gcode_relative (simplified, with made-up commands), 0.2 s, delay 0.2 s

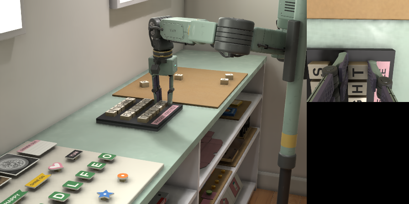R 508 312 39, 3 -6 -100, -81 -58 1, 29. Base. Camera -855 1239 547, 80 -52 -30, -54 -84 0

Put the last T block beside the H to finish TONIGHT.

G91 G1 X0.0 Y0.0 Z0.0 A0.0 B0.0 C0.0 S44.1
